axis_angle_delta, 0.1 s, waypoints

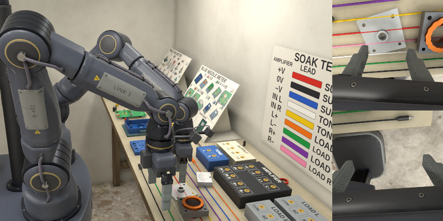R 321 -300 168, 0 0 -100, 0 -100 0, 110. L 462 -86 78, 0 1 -100, -19 -98 -1, 61. Base. Camera 101 -1003 646, 30 89 -34, 95 -30 3

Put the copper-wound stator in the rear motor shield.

right position: 0.0 0.0 0.0
left position: -0.1 -9.2 -0.1; rotation: -0.11 -0.03 0.99 1.2; gripper: 9.4
base: 0.0 0.0 0.0
